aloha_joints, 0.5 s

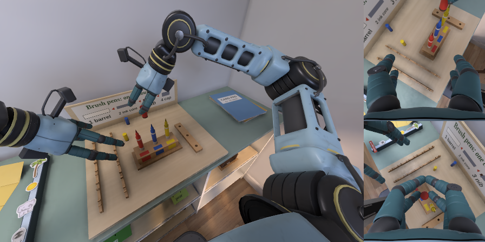R joints 115 53 -85 111 -67 73 -88, 461 -90 256, 29 50 -82, 87 -50 1, 0, tips 19 -4 131, 19 9 131, -19 15 131, -19 -15 131. L joints 83 42 -55 122 -89 86 -71, 421 37 210, 29 -49 -82, -86 -51 0, 112, tips 18 65 131, 19 -65 131, -19 -65 131, -19 65 131. Torso joints 582. Base. Camera 125 -43 469, 64 -38 -67, -51 -86 0
[1.457, 0.740, -0.960, 2.131, -1.560, 1.493, -1.234, 1.00, 0.018, 0.065, 0.131, 0.019, -0.065, 0.131, -0.019, -0.065, 0.131, -0.019, 0.065, 0.131, 2.013, 0.931, -1.477, 1.933, -1.177, 1.270, -1.539, 0.00, 0.019, -0.004, 0.131, 0.019, 0.009, 0.131, -0.019, 0.015, 0.131, -0.019, -0.015, 0.131, 0.582, 0.000, 0.000, 0.000]

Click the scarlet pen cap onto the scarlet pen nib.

[1.455, 0.741, -0.961, 2.134, -1.563, 1.491, -1.233, 1.00, 0.019, 0.065, 0.131, 0.019, -0.065, 0.131, -0.019, -0.065, 0.131, -0.019, 0.065, 0.131, 1.995, 0.910, -1.520, 2.020, -1.232, 1.189, -1.453, 0.00, 0.019, -0.002, 0.130, 0.019, 0.005, 0.129, -0.019, 0.010, 0.129, -0.019, -0.009, 0.129, 0.583, 0.000, 0.000, 0.000]
